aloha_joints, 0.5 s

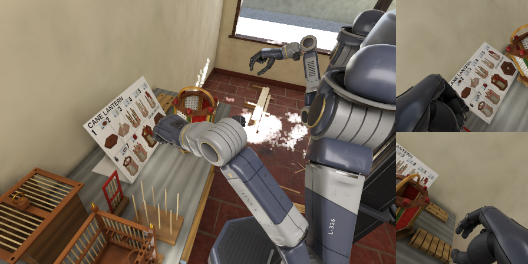R joints 83 20 -31 121 59 -92 -34, 400 -370 337, 37 8 -93, 91 19 37, 27, tips 15 26 124, 24 67 126, 7 67 125, -10 40 66, -21 39 60. L joints 106 40 -81 129 60 -66 -9, 416 276 337, 34 -12 -93, -89 27 -36, 0, tips 21 -44 80, 18 -48 125, 6 -44 74, -10 -40 66, -23 -38 60. Torso joints 723. Base. Camera 163 606 735, 35 -67 -65, -84 -53 9
[1.845, 0.698, -1.422, 2.250, 1.049, -1.159, -0.161, 0.00, 0.021, -0.044, 0.080, 0.018, -0.048, 0.125, 0.006, -0.044, 0.074, -0.010, -0.040, 0.066, -0.023, -0.038, 0.060, 1.457, 0.347, -0.549, 2.106, 1.033, -1.605, -0.591, 0.28, 0.015, 0.026, 0.124, 0.024, 0.067, 0.126, 0.007, 0.067, 0.125, -0.010, 0.040, 0.066, -0.021, 0.039, 0.060, 0.723, 0.000, 0.000, 0.000]

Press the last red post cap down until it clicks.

[1.822, 0.481, -1.013, 2.117, 1.138, -1.429, -0.498, 0.00, 0.021, -0.044, 0.081, 0.017, -0.048, 0.124, 0.006, -0.044, 0.074, -0.010, -0.040, 0.066, -0.023, -0.038, 0.060, 1.458, 0.343, -0.550, 2.106, 1.031, -1.604, -0.596, 0.28, 0.015, 0.026, 0.124, 0.024, 0.068, 0.125, 0.007, 0.068, 0.125, -0.010, 0.040, 0.066, -0.021, 0.039, 0.060, 0.724, 0.000, 0.000, 0.000]
